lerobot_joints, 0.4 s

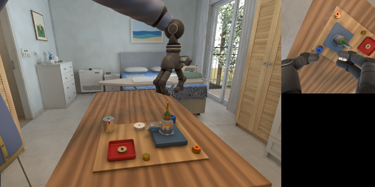R joints 129 -7 -125 63 -73 52 -59, 866 152 1011, 0 0 -100, -83 -56 0, 48, tips 0 -36 159, 15 35 160, -15 34 160. Torso joints 450. Base. Camera 699 -468 1197, 5 96 -28, 100 -5 -1
{"j1.pos": 128.7, "j2.pos": -6.9, "j3.pos": -125.5, "j4.pos": 63.4, "j5.pos": -73.3, "j6.pos": 51.5, "j7.pos": -58.6, "grip.pos": 31, "thumb_x.pos": 0.0, "thumb_y.pos": -35.9, "thumb_z.pos": 159.0, "index_x.pos": 15.2, "index_y.pos": 34.5, "index_z.pos": 159.9, "middle_x.pos": -15.2, "middle_y.pos": 34.1, "middle_z.pos": 160.0, "t1.pos": 449.8, "forward.pos": 0.0, "left.pos": 0.0, "turn_left.pos": 0.0}

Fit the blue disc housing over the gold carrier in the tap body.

{"j1.pos": 123.3, "j2.pos": -10.7, "j3.pos": -125.4, "j4.pos": 58.4, "j5.pos": -72.1, "j6.pos": 48.8, "j7.pos": -40.6, "grip.pos": 31, "thumb_x.pos": 0.0, "thumb_y.pos": -36.3, "thumb_z.pos": 159.1, "index_x.pos": 15.2, "index_y.pos": 34.3, "index_z.pos": 159.8, "middle_x.pos": -15.2, "middle_y.pos": 34.2, "middle_z.pos": 159.9, "t1.pos": 448.9, "forward.pos": 0.0, "left.pos": 0.0, "turn_left.pos": 0.0}
